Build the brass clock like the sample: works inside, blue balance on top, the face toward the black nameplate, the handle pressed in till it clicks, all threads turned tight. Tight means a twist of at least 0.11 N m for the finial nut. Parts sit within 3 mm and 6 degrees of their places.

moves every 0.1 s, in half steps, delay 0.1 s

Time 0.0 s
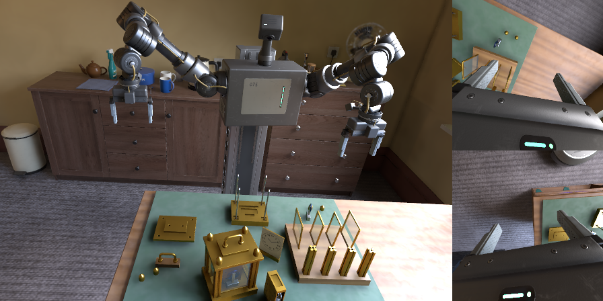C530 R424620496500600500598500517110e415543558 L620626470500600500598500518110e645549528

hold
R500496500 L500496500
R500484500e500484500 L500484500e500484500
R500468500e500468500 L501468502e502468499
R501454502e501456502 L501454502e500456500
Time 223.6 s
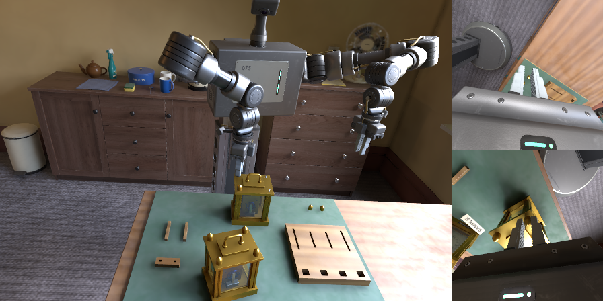C530 R521651469500600500539500592015e474548448 L636637496500600500539500408014e681548531

R500496500500524500500
hold
hold
R498498501500450500510
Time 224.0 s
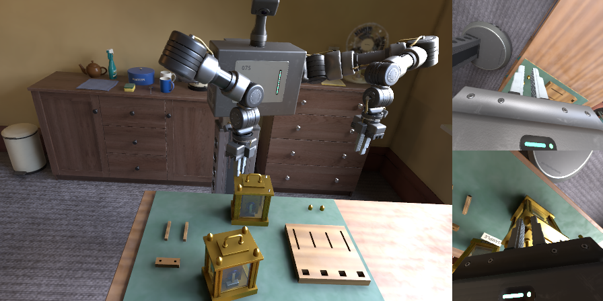C530 R521651469500600500565500576015e475548449 L635637496500600500539500408014e681548531

R498498501500400500509
R498498501500386500500e501496502
R498500501500384500500
R500500500500382500500
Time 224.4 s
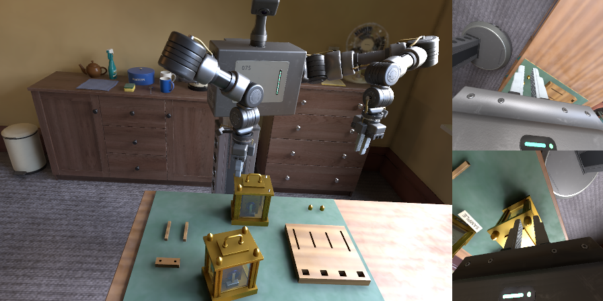C530 R521651469500600500512500599024e474548449 L635637496500600500538500408014e681548531

R500500500500382500500e501496502
R500500500500384500500
R501500502500382500500
R500500500500384500500e503498501
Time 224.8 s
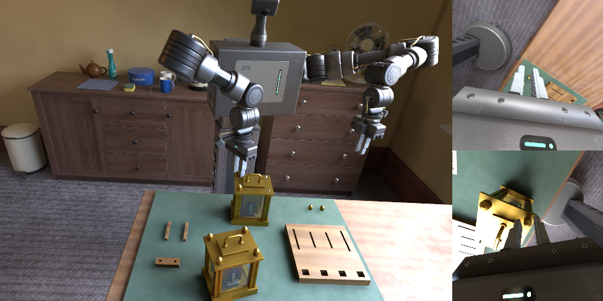C530 R521651469500600500430500572024e474547449 L635637496500600500539500408014e681548531

R500500500500384500500
R500500500500384500500
R500500500500382500500e500498500
R500500500500382500500
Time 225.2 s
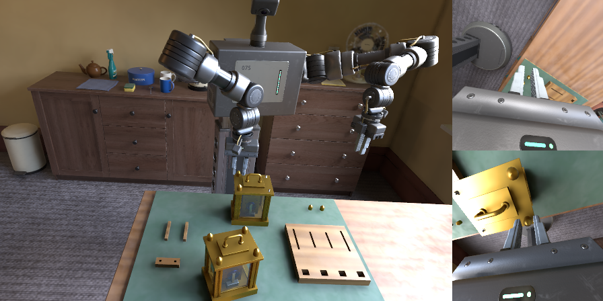C530 R521651469500600500402500480024e474547449 L635637496500600500539500408014e681548531

R500498500500384500500
R500498500500384500500e503498501
R500500500499382498500
R500500500499382498500e498498501
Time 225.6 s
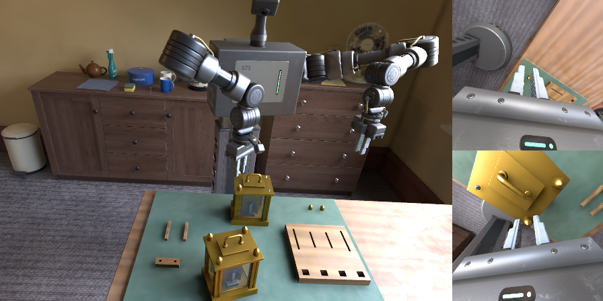C530 R521651469499600500444500417024e475547449 L635636496500600500539500408014e681548531

R498500501500384500500
R498500501500382500500e501496502
R500500500500382500500
R500500500500382500500
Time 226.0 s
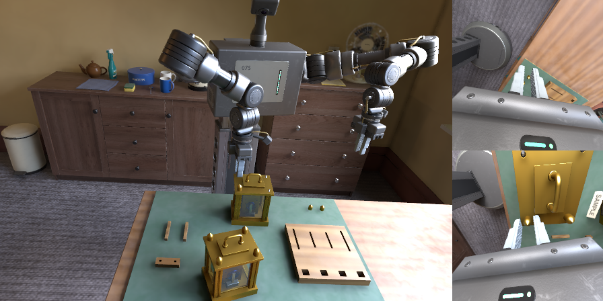C530 R521651469500600500540500408024e475547449 L635637496500600500539500408014e681548531

R500500500500384500500e503498501
R498500501500384500500
R500498500500384500500
R500498500500384500500e501498502
